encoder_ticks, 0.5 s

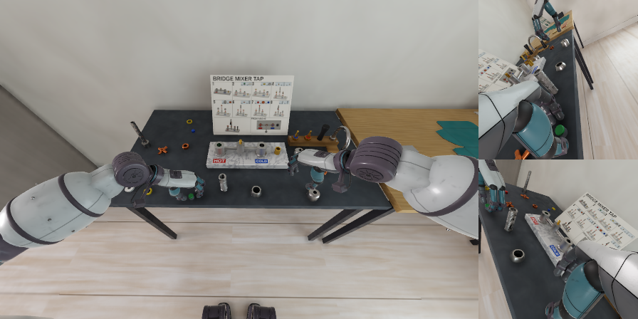R joints 55 73 -46 137 52 -57 29, 524 -226 898, 1 0 -100, 83 55 1, 56, tips 22 20 153, 34 96 154, 9 96 154. L joints 37 62 -33 128 70 -57 -22, 493 205 807, 0 -1 -100, -41 91 -1, 36, tips 21 -30 153, 34 -86 155, 9 -86 155. Torso joints 457. Base. Head 1 52. Camera 203 1 1408, 62 1 -78, 2 -100 0
2672,2878,1526,3603,2634,1403,2373,56,22,20,153,34,96,154,9,96,154,2466,2758,1678,3499,2846,1401,1797,36,21,-30,153,34,-86,155,9,-86,155,457,0,0,2048,2059,2635

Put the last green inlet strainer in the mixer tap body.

2672,2878,1526,3603,2634,1403,2373,55,22,20,154,34,96,154,9,97,155,2465,2758,1677,3499,2844,1402,1798,24,21,-36,153,34,-80,155,9,-79,155,457,0,0,2048,2059,2635
